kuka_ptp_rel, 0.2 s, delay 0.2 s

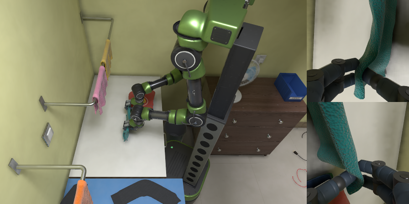R joints -48 13 65 -8 -84 28, 470 103 899, 62 10 -78, 70 38 60, 1, tips 0 -10 143, 12 8 145, -12 8 145. L joints 12 -23 101 10 -79 7, 383 262 899, 62 10 -78, -70 -38 -60, 0, tips 0 10 143, 12 -6 145, -12 -6 145. Torso joints 841. Base. Camera -116 949 2075, 28 -62 -73, -88 -46 5

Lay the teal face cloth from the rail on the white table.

R: PTP_REL {A1 -0.35, A2 -1.64, A3 1.74, A4 0.40, A5 -0.28, A6 0.20}
R: GRIP(0.0)
L: PTP_REL {A1 -0.86, A2 -1.36, A3 0.35, A4 0.06, A5 1.13, A6 0.65}
